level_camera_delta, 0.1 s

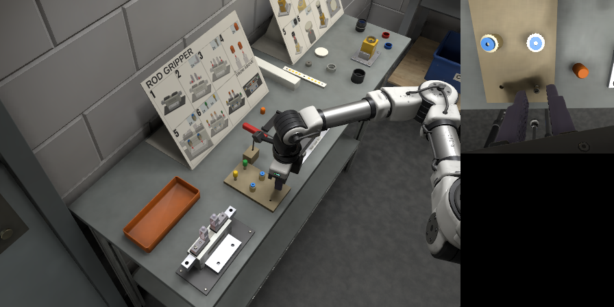R 141 926 632, 0 100 0, 40 0 91, 23. Base. Camera 1854, 0 78 62, 100 0 0

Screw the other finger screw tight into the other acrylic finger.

R500501500500501500500 B500500500
